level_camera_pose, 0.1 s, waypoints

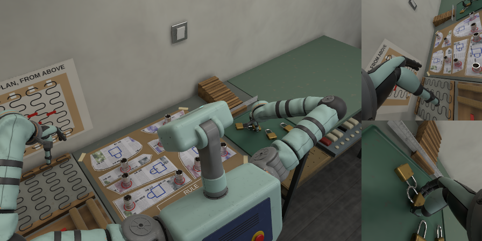R 326 983 1083, 23 97 3, -14 0 99, 35, tips 13 14 104, 18 61 105, 3 63 105. L -399 659 642, 0 100 0, -13 0 -99, 81, tips 13 10 103, 18 -89 104, 3 -90 105. Base. Camera 1800, -2 65 76, 100 3 0
R582746521523597503486500599035t500500500i500500500m500500500 L400665411500600500487500401081t500500500i500500500m500500500 B500500500

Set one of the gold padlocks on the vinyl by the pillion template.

R582738521523597504485500599021t502519495i499487497m501494499
